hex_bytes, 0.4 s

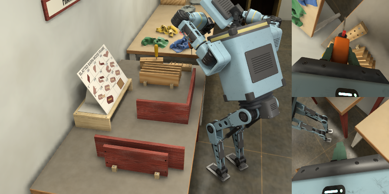R 678 940 2339, -42 77 -48, -75 0 67, 0. L 326 898 2121, -52 82 23, 23 40 -89, 42. Base. Camera 1117, -2 55 84, 100 3 0

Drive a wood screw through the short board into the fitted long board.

800800800800800800FFB8238D27927B674ABA9B63800800800
